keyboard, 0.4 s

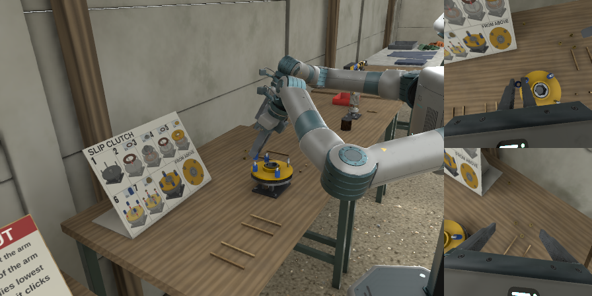R 127 457 1346, -48 88 6, 13 0 99, 122. L 88 459 1038, -39 88 28, 59 1 81, 17. Base. Camera 628, -2 39 92, 100 5 0

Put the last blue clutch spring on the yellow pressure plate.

L> d71 r8 w12 e17 x17
